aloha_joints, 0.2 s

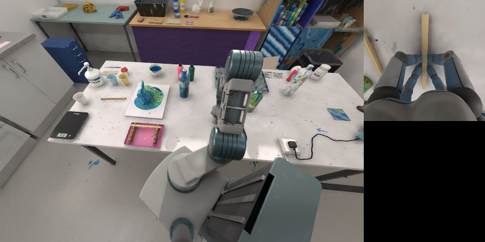R joints 115 -56 33 124 8 22 -57, 120 -453 20, -10 -9 -99, 99 -9 -9, 21, tips 0 -20 158, 22 0 157, 0 21 158, -21 0 158. Torso joints 576. Base. Head -50 56. Camera -14 109 776, 36 -43 -83, -77 -64 0
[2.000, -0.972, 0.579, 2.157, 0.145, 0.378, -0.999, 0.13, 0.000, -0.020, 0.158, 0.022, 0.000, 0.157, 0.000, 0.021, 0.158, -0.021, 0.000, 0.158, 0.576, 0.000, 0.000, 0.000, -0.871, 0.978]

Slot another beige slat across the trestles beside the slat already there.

[1.999, -0.972, 0.580, 2.157, 0.147, 0.377, -0.999, 0.04, 0.000, -0.018, 0.157, 0.018, 0.000, 0.157, 0.000, 0.020, 0.157, -0.017, 0.000, 0.158, 0.576, 0.000, 0.000, 0.000, -0.871, 0.978]
